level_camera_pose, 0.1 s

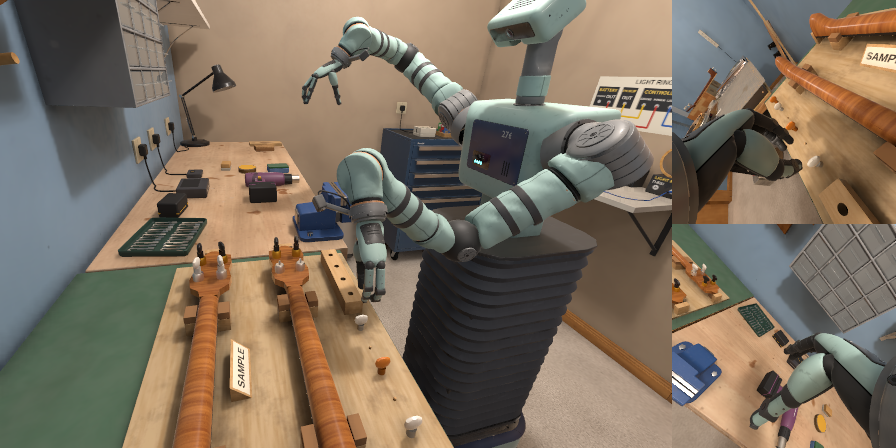R -36 65 1004, 0 100 0, -96 0 -27, 81, tips 13 -10 103, 18 89 104, 3 90 105. L 69 325 444, 0 100 0, -27 0 96, 22, tips 13 -22 104, 20 -57 106, 5 -57 105. Base. Camera 423, 2 42 91, 100 -6 0
R491516501500600500404500473081t500500500i500500500m500500500 L517581361500600500473500596022t500500500i500500500m500500500 B500500500

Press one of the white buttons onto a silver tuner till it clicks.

L517585361500600500473500596022t500499500
